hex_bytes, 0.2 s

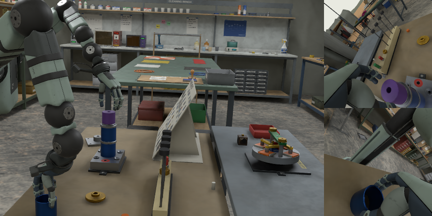R -283 454 928, 0 100 0, -67 0 74, 50, tips 12 7 104, 20 69 105, 5 70 105, -8 34 55. L -174 283 1325, -1 100 0, -83 -1 56, 53, tips 13 -6 105, 20 -73 106, 5 -72 106, -9 -35 49. Base. Camera 502, 1 21 98, 100 -4 0

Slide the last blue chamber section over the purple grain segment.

8078007FF8008008009068017E68007FA8128008007EF8008008008006958FB6FF80D8028013BF8008008008007F4800800800800801809826800800800
